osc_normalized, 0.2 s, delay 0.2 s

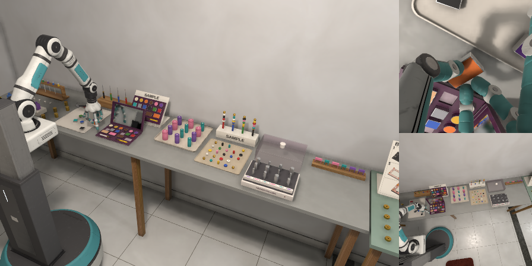R 548 -21 58, 0 0 -100, 91 -42 0, 18, tips 0 -17 146, 100 -32 140, 7 14 145, -10 15 146, -90 -30 145. Base. Camera -910 -1374 1219, 78 31 -55, 40 -92 4

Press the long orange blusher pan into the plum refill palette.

[-0.024, -0.335, 0.005, 0.011, 0.001, 0.160, 0.96, 0.000, 0.000, 0.000, 0.000, 0.000, 0.000, 0.000, 0.000, 0.000, 0.000, 0.000, 0.000, 0.000, 0.000, 0.000, 0.000, 0.000, 0.000]
